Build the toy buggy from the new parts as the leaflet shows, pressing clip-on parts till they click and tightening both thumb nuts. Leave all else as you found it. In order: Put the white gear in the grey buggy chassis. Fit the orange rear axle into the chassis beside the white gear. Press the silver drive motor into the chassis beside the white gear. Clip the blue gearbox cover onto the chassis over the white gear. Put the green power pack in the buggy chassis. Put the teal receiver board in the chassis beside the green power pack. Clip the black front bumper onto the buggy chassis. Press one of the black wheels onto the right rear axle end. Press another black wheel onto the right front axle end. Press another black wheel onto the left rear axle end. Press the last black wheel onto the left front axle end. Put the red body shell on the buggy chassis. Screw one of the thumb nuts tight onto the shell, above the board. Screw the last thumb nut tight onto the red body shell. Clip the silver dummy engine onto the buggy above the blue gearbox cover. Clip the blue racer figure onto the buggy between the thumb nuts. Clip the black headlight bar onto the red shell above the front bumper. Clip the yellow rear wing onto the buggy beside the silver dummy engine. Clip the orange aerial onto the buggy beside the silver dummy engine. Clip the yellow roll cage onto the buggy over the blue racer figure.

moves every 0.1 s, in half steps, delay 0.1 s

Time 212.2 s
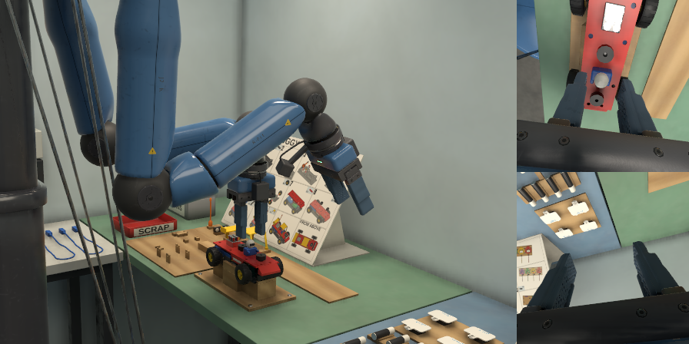C513 R546581559545587523454500589069e454565516 L497611605500600500583500555038e418563608

L479514589502498501522
L476522599
L475522601
L476522602
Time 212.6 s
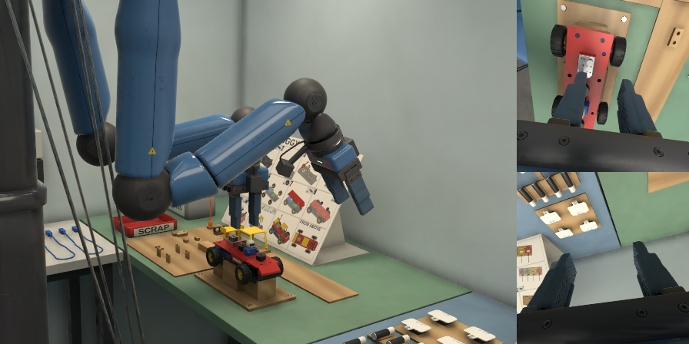C513 R546580559545587523454500589069e454565516 L493612622500600500583500556038e415564610

L478522600
L478522600
L475522601
L476522602503498500500
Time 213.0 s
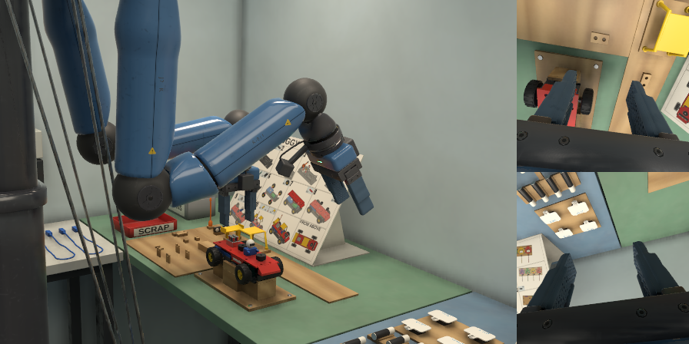C513 R546580559545587523454500589069e454565517 L488617645500600499583500556060e414564614

L476522602
L476522602
L478524600
L478522600500498500500
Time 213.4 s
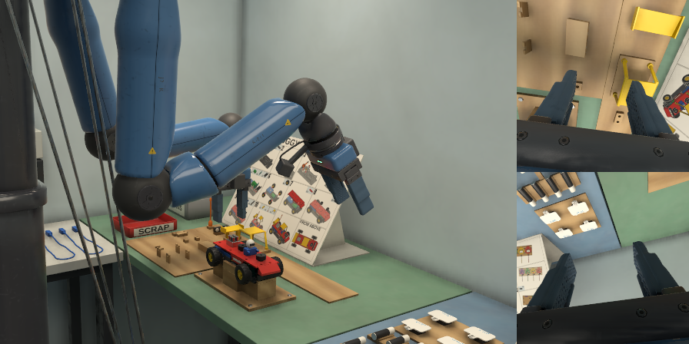C513 R546580559545587523454500589069e454565516 L482622667500600500582500557060e417562621

L476522602
L478522600
L480524594
L485530566
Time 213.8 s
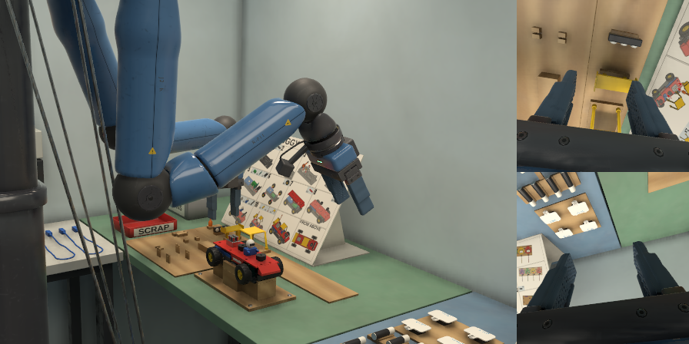C513 R546580559545587523454500589069e454565516 L477627690500600499582500557060e423559632

L492534534
L499522512
hold
hold
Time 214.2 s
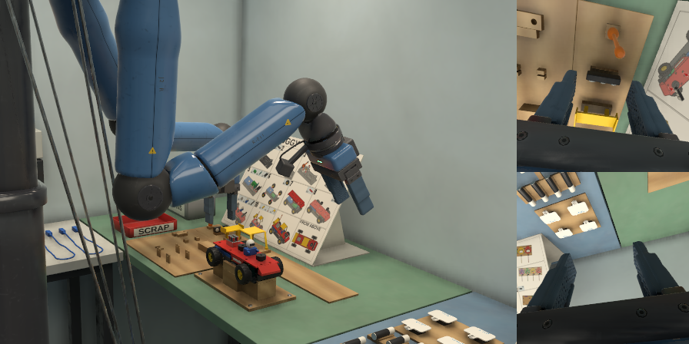C513 R546581559545587523454500589069e454565517 L475634699500600499582500557060e426555640

hold
L500514500
L499528502
L499530502
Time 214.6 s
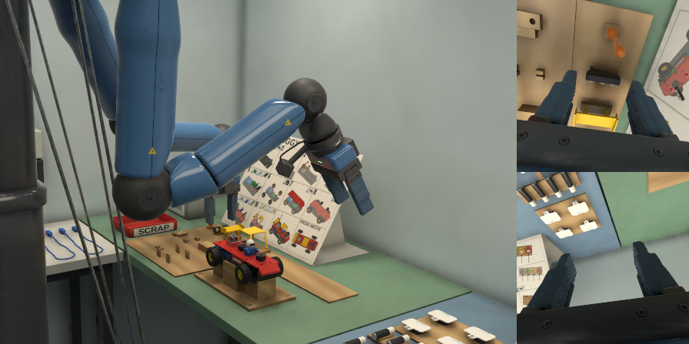C513 R546580559545587523454500589069e454565516 L475635699500600500582500557060e426555640

L500524500
L501514498
hold
hold
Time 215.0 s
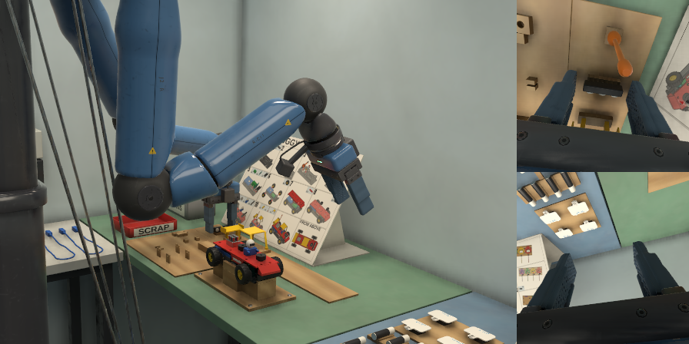C513 R546581559545587523454500589069e454565517 L475640699500600500582500557060e427554641

L498498499500500500460
L498500499500498500460
L499500502500498500460
L500500500500500500460
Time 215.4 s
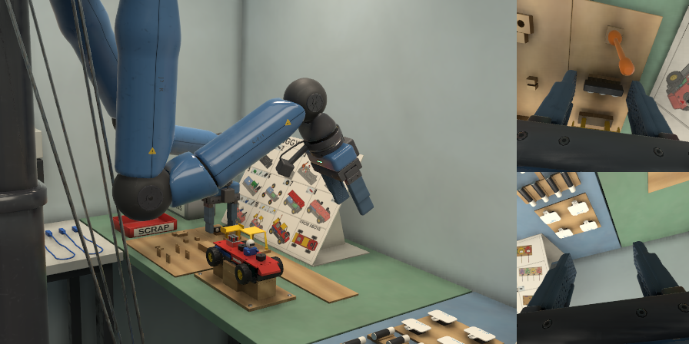C513 R546580559545587523454500589069e454565516 L475640699500600500582500558058e427554641

L500498500500500500460
L500500500500500500490
L500500500500500500490
L500498500500500500490
hold
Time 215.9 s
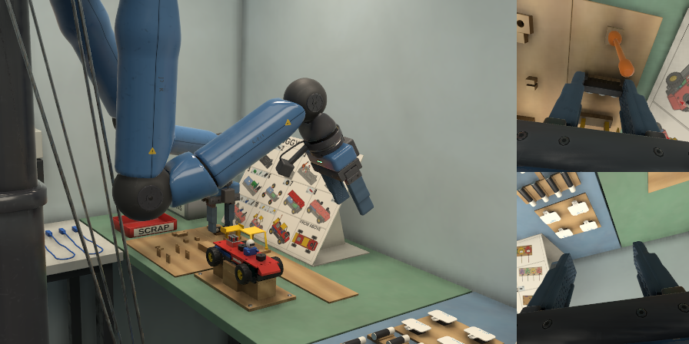C513 R546580559545587523454500589069e454565516 L475640699500600500582500558043e427554641

hold
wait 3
L500484500
L500464497
L505452484
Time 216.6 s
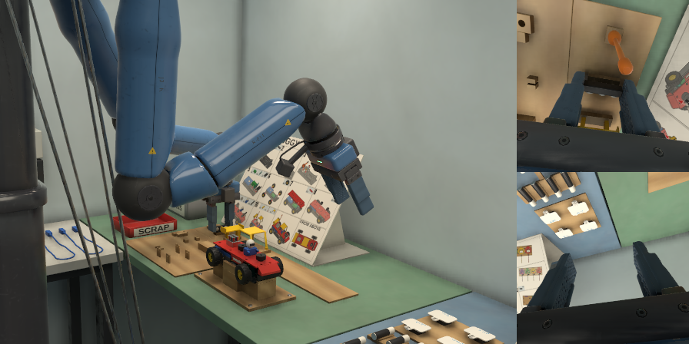C513 R546581559545587523454500589069e454565516 L475639700500600500582500558043e427555641

L509446467
L515440446
L519438427
L522440420
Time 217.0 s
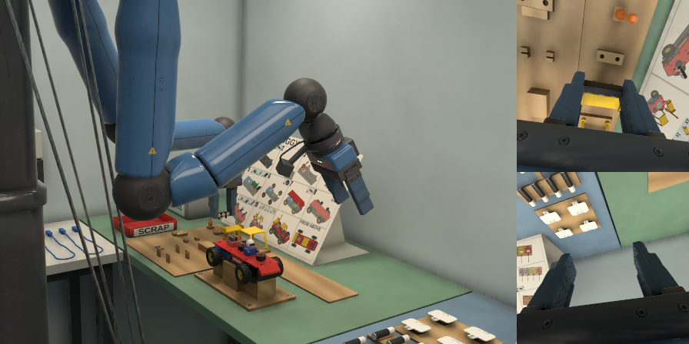C513 R546581559545587523454500589069e454565517 L477627693500600500581500558043e424558634

L524442418
L525446416
L526452412499502502500
L526462407
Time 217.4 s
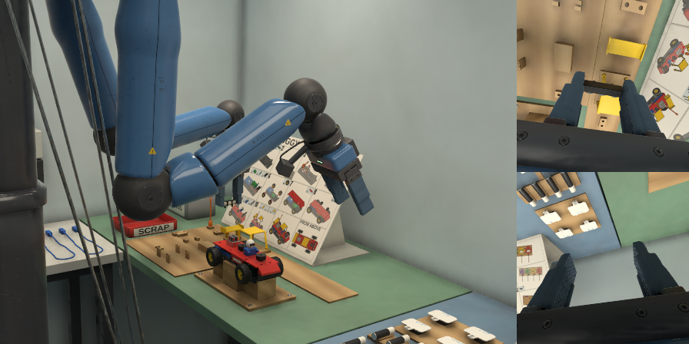C513 R546581559545587523454500589069e454565517 L482614675500600501582499558043e420561624

L529472404
L528482401
L528490401
L527498400
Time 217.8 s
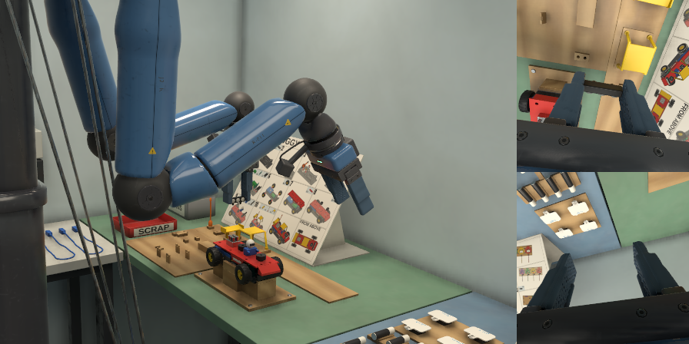C513 R546581559545587523454500589069e454565517 L488607654500600501582500557043e418563618

L528500399498500499500
L530502400
L530506400
L530508400
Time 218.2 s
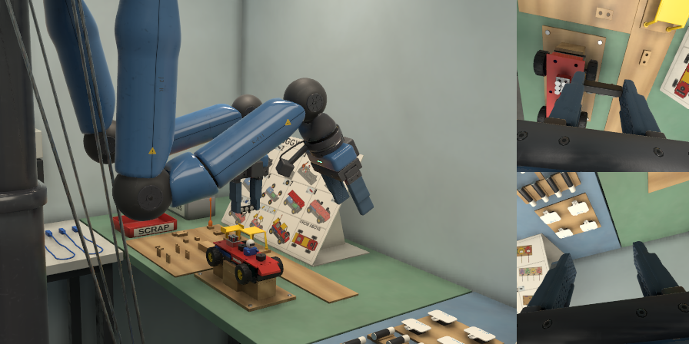C513 R546580559545587523454500589069e454565517 L494607632500600501582500557043e418563613

L530508400
L530512400
L530514400
L529514404
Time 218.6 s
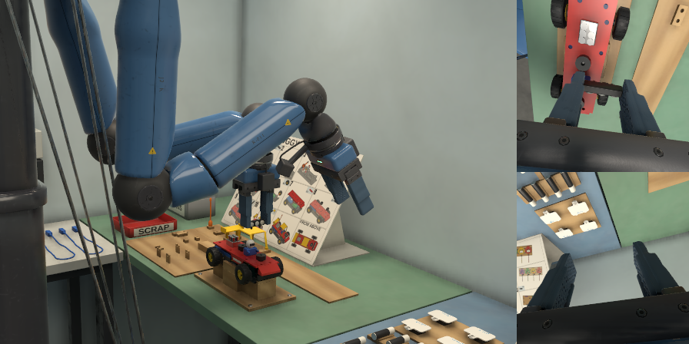C513 R546580559545587523455500589069e454565517 L500609610500600501582500557043e422562608

L526516412
L517526440
L509532472
L504528491
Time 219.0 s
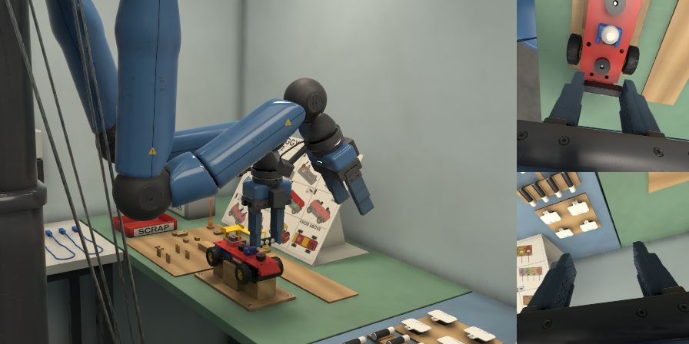C513 R546581559545587523455500589069e454565517 L505613592500600501582500557043e427561604

L501520498
L500512500
hold
hold
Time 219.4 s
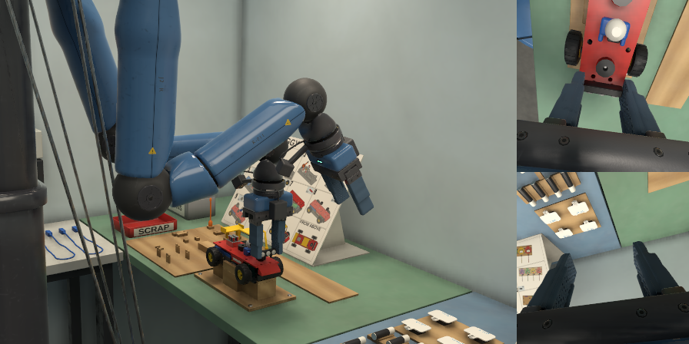C513 R546580559545587523454500589069e454565517 L506618591500600500582500557043e427561604

hold
L497502500500502500500
L497506500500504500500
L497510500500504500500
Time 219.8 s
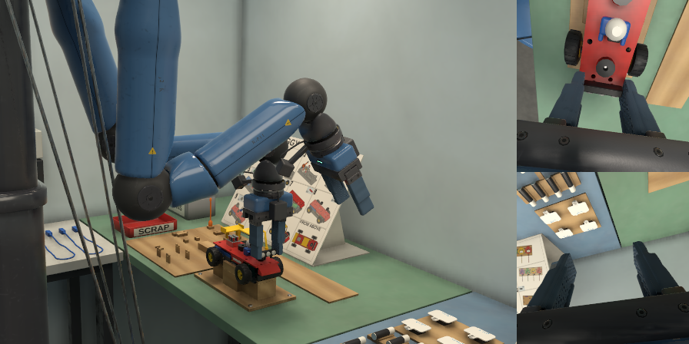C513 R546581559545587523454500589069e454565516 L506618590500600500582500557043e427561604

L497510500
L498510499
L500510500
L500510500
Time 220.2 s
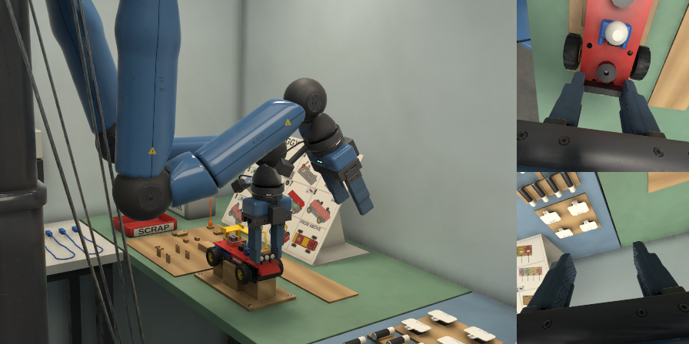C513 R546580559545587523454500589069e454565516 L505620590500600500583500555043e427561604

L500512500
L500512500
L498512499
L500500500
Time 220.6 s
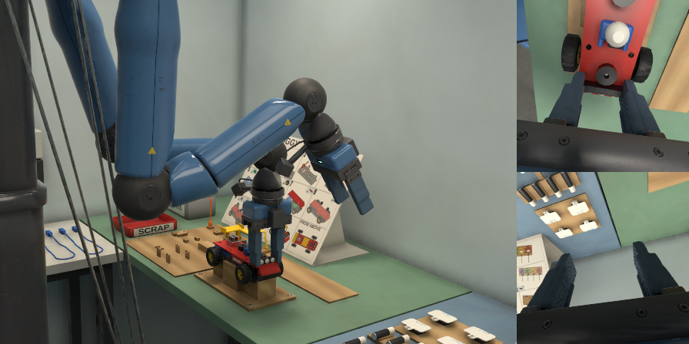C513 R546580559545587523454500589069e454565517 L505622591500600500583500555043e427561604

hold
hold
hold
hold
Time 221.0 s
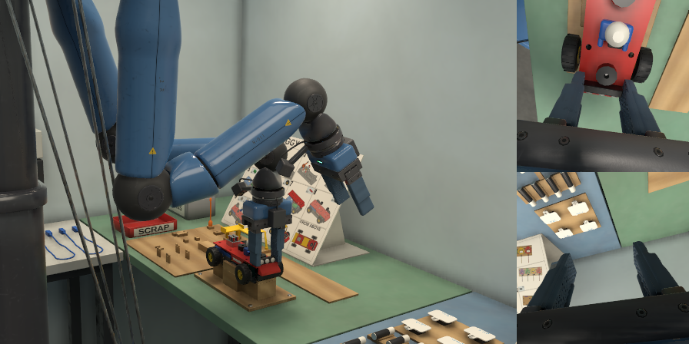C513 R546581559545587523454500589069e454565516 L506622591500600500583500555043e427561604

hold
L500500500500500500510
hold
hold
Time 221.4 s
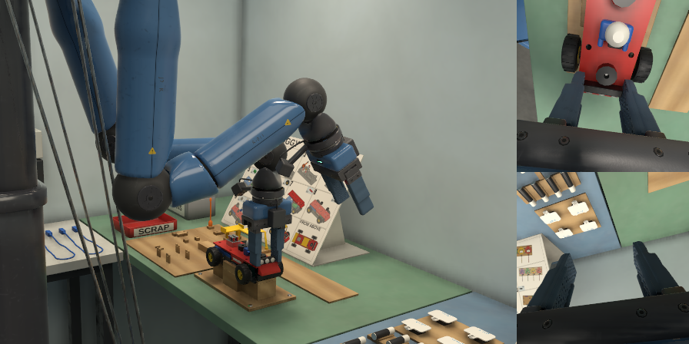C513 R546580559545587523454500589069e454565517 L506622591500600500583500555043e427561604

hold
L498500499
hold
hold
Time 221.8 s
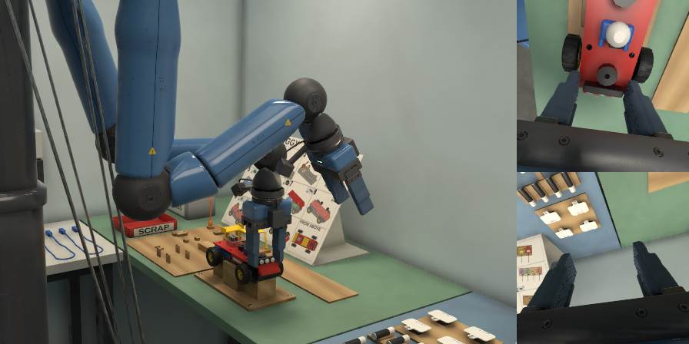C513 R546580559545587523454500589069e454565517 L505622590500600500583500555053e427561604

hold
L500482500
L498464503
L486462519
L471468543500500500521
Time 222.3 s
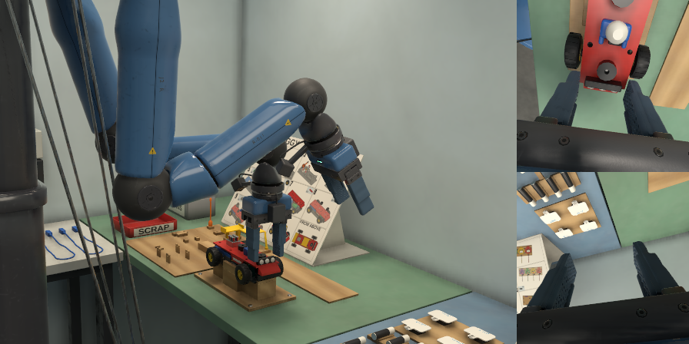C513 R546581559545587523454500589069e454565517 L505618591500600500583500555053e426561604

L455482567
L442494581
L436500589
L438502591
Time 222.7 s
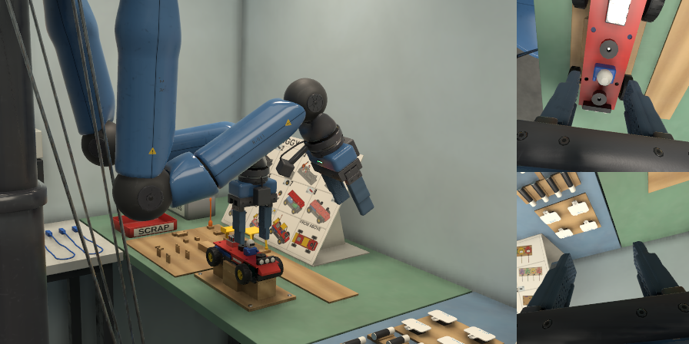C513 R546581559545587523454500589069e454565517 L496614604500600500583500555057e416564608

L439502592502498501500
L445502594
L454506598
L465512604
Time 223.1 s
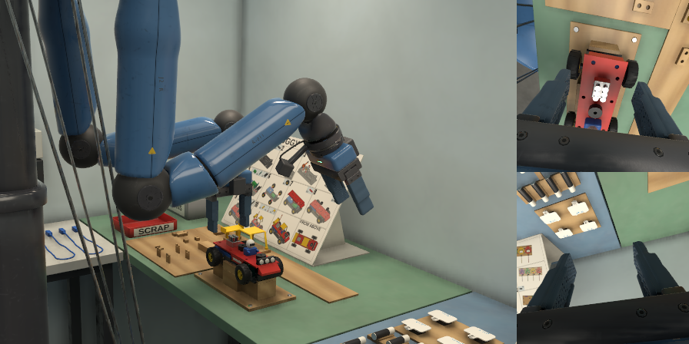C513 R546580559545587523454500589069e454565517 L483614625500600499583500556074e405565609

L480516607
L493520607
L504522608502498501500
L514524608
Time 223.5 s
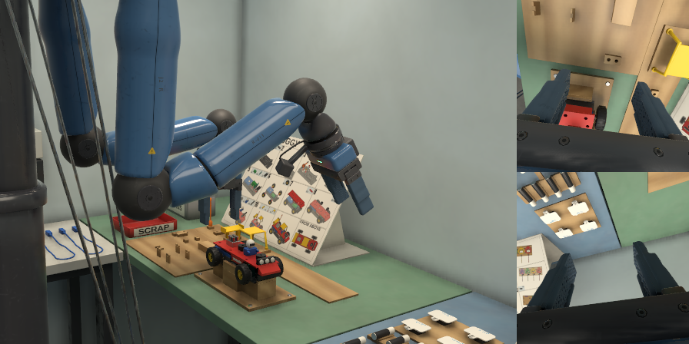C513 R546580559545587523454500589069e454565516 L478617648500600499583500556074e407565612

L519526609
L517526608
L518524606503498500500
L518526600
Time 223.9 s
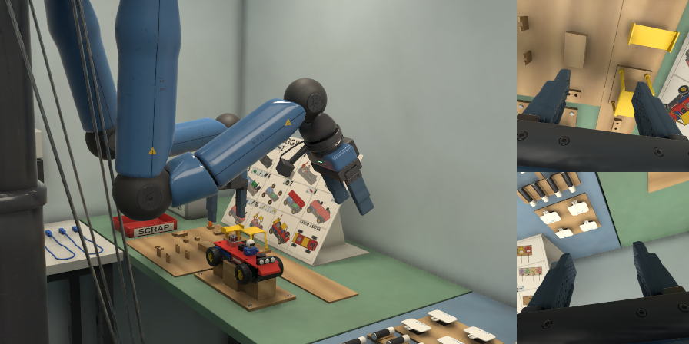C513 R546581559545587523454500589069e454565516 L481623671500600499582501557074e418562623

L512532571
L507534538
L505522514
L502506504
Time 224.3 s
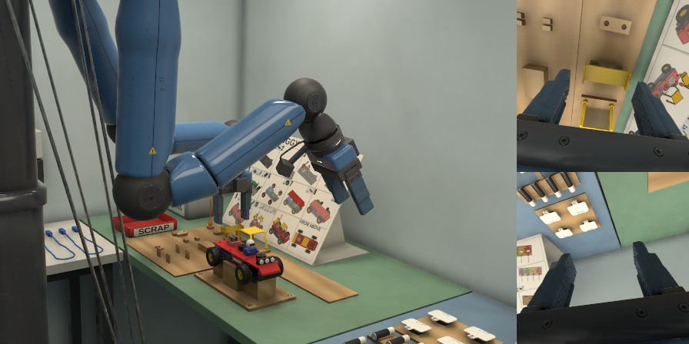C513 R546581559545587523454500589069e454565517 L484630687500600500582501557074e426558633

hold
hold
L500514500
L500526500
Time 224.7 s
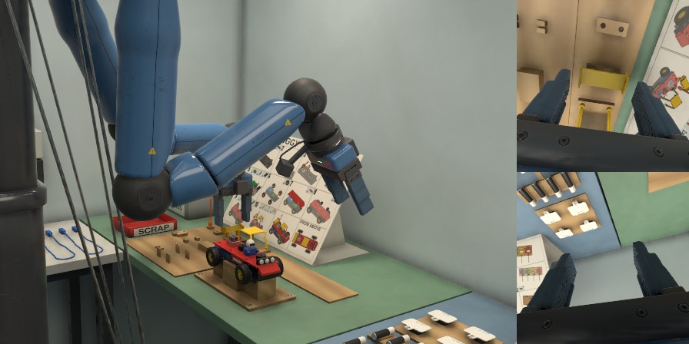C513 R546580559545587523454500589069e454565516 L484631687500600500582500557074e427557633

L500528500
L500524500
L500512500
L500502500
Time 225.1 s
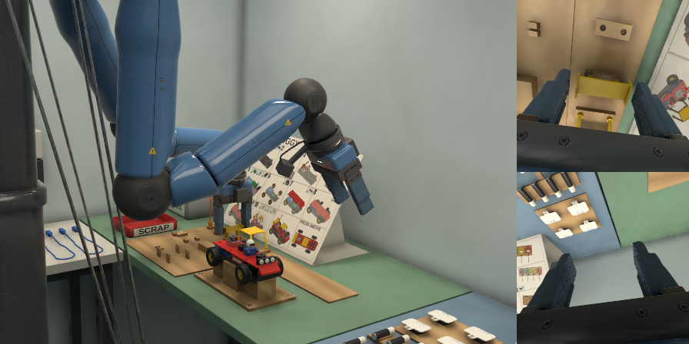C513 R546581559545587523454500589069e454565516 L484637687500600500582500557074e428557634

hold
L500500500500500500460
L500500500500500500460
L500498500500500500460
hold
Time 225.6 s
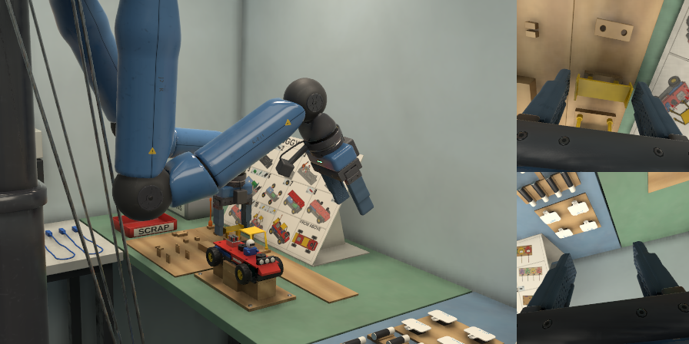C513 R546580559545587523454500589069e454565516 L484637687500600500582500557074e428557634

hold
hold
L500500500500500500460
L500500500500500500460
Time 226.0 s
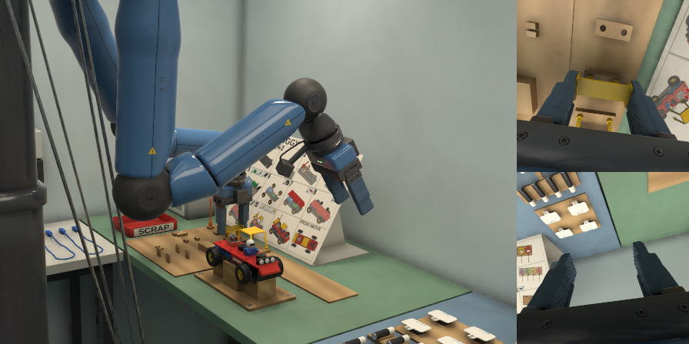C513 R546580559545587523454500589069e454565516 L484637687500600500582500557057e428557634

L500500500500500500490
L500500500500500500490
L500500500500500500490
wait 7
L500502503
hold
hold
hold
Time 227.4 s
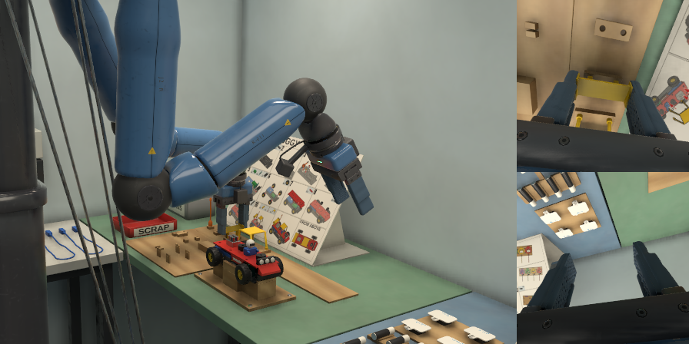C513 R546580558545587523454500589069e454565516 L484637687500600500582500557057e428556635

L500482500
L500464497
L498450479
L498444456
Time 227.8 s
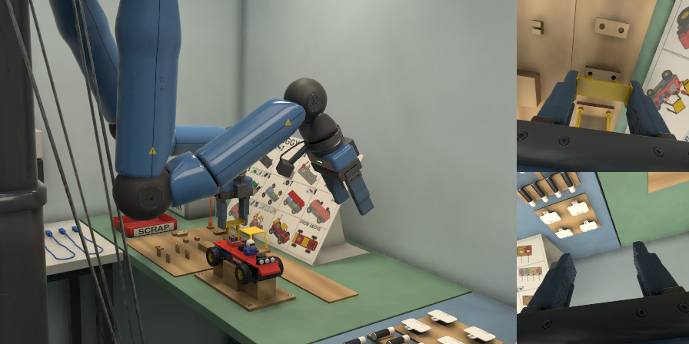C513 R546581559545587523454500589069e454565516 L484632687500600500582500558057e427557634

L500442430
L497448410
L495460399
L499472394
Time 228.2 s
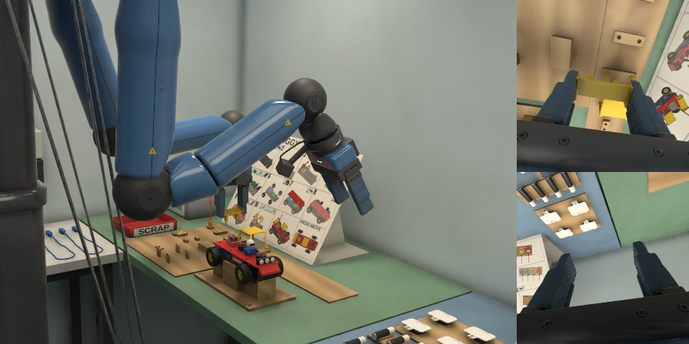C513 R546580559545587523454500589069e454565517 L483620671500600501582499558057e420561624

L498484392
L497490390498502499500
L497484393
L499474394
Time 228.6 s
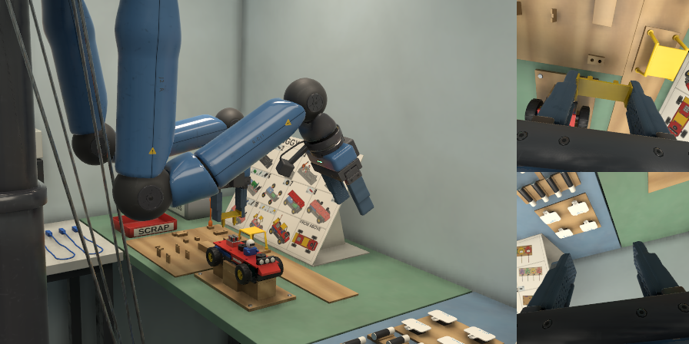C513 R546581559545587523454500589069e454565516 L483616647500600501582499557057e411564614

L498464399
L497464410
L499492442
L500524473
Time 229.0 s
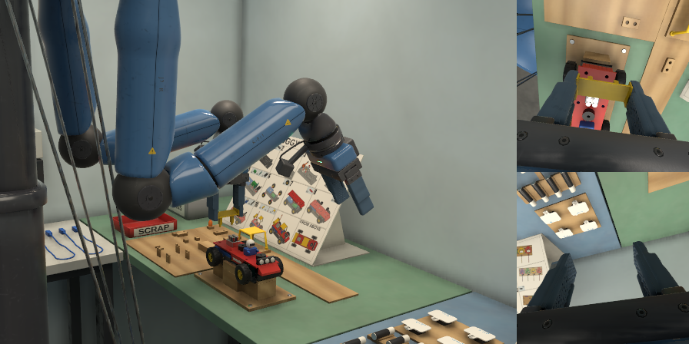C513 R546580559545587523454500589069e454565517 L482609627501600501582499557057e406565610

L500532493
L498524499
L500512500
hold
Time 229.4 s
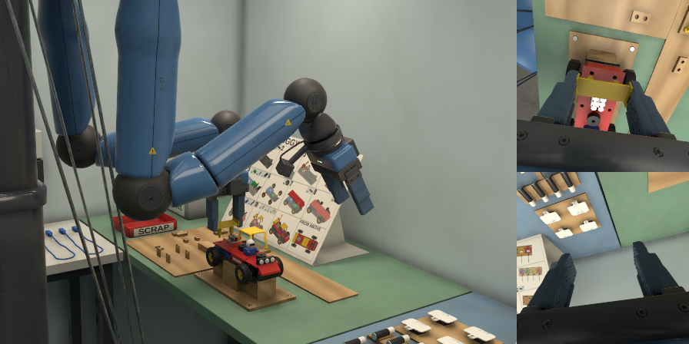C513 R546581559545587523454500589069e454565517 L482615625500600500582500557057e404565609

hold
L498500499
hold
L500504500
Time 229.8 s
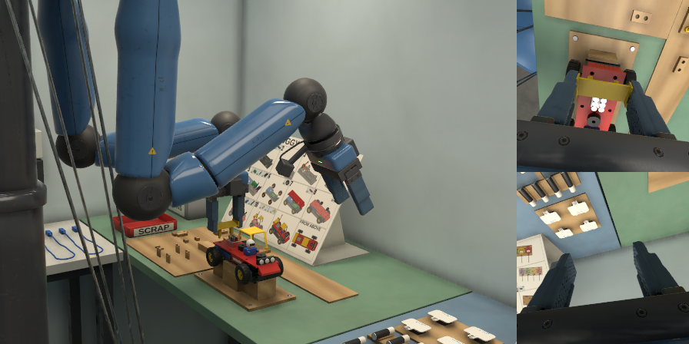C513 R546580559545587523454500589069e454565516 L482615625500600500582500557057e404565609

L503510500500502500500
L503512500500504500500
L500510500
L500510500
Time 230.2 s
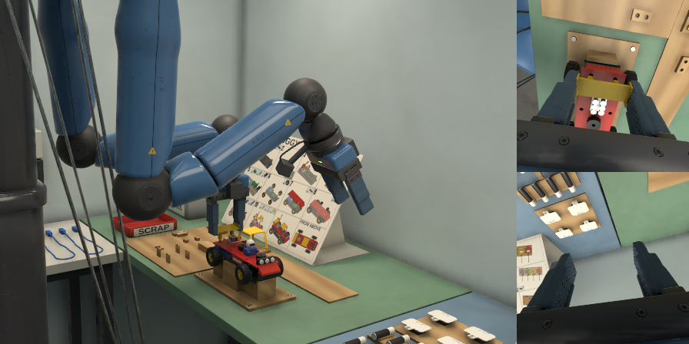C513 R546581559545587523454500589069e454565516 L483617625500600500583500555057e404565609

L500510500
L500510500
L498512499
L498514499
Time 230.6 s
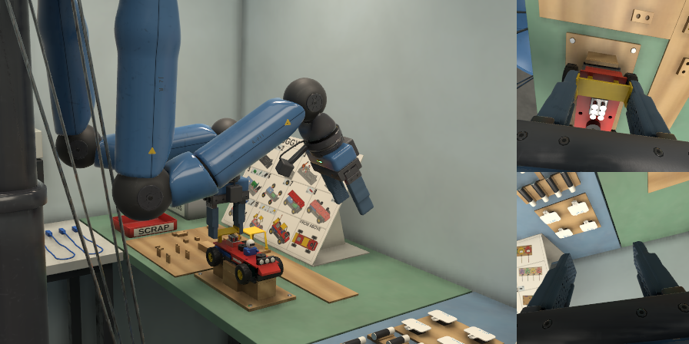C513 R546580559545587523454500589069e454565517 L483619625500600500583500555057e404565609

L500514497
L500500500
hold
hold
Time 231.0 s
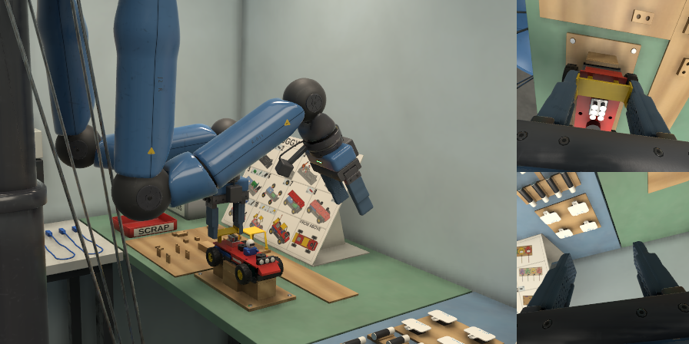C513 R546581559545587523454500589069e454565516 L482619625500600500583500556057e404565609

hold
hold
hold
L501500498500500500510
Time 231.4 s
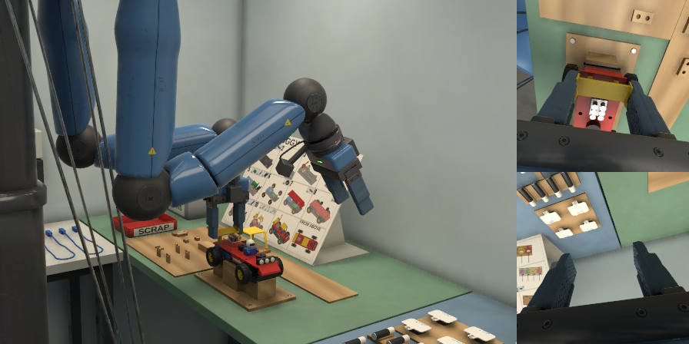C513 R546580559545587523454500589069e454565517 L482619625500600500583500555057e404565609

hold
hold
hold
hold
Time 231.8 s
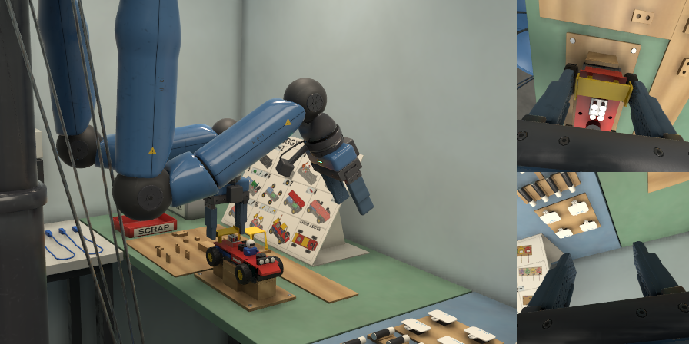C513 R546580559545587523454500589069e454565517 L483619625500600500583500555067e404565609

hold
hold
hold
L498482499
L499464502
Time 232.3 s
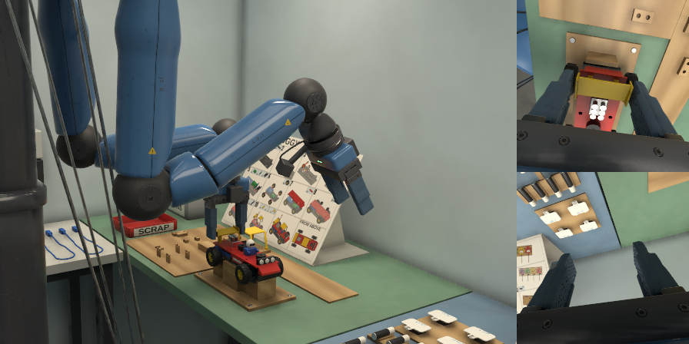C513 R546580559545587523454500589069e454565516 L483618625500600500583500555067e404565609

L497458508500496500500
L496462519501490498500
L487482550504474491500
L478504583508456483460
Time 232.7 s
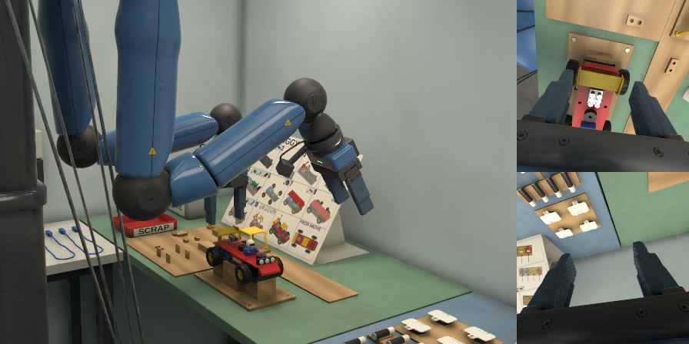C513 R546581559545587523454500589069e454565517 L482610628502600501580498560067e405565609

L474514598508446479460
L474514603508444479460
L474514603507442478500
L475514601504442475465
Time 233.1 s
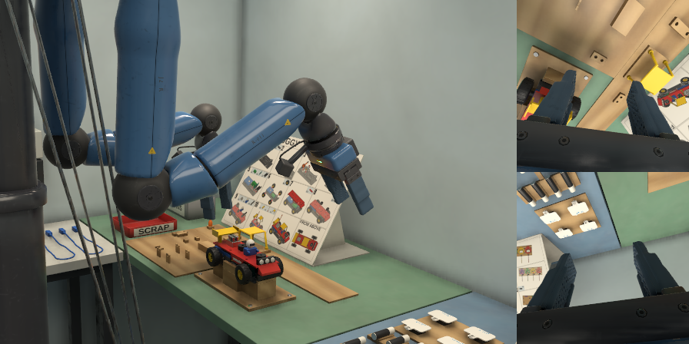C513 R546580559545587523454500589069e454565517 L476613650515598509548484586054e398565607

L475514601502444474500
L474514603500446473500
L474514603499446472500
L474514603497446470500
